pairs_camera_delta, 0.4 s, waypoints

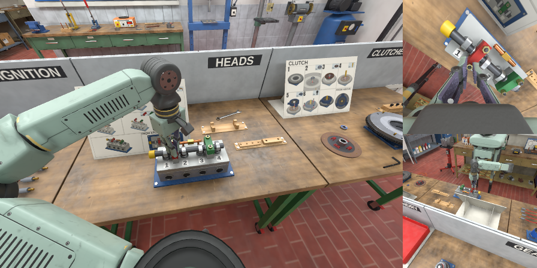R -91 47 510, -1 72 69, 64 -53 56, 11. Base. Head -10 44. Camera 544, 0 -72 -69

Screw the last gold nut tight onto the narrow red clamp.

position x=+1 y=+0 z=+0 rotation rx=-0.6 ry=+40.3 rz=+38.7 grip=-11 | base forward=+0 left=+0 turn_left=+0.0 | head pan=+0.1 tilt=-0.1
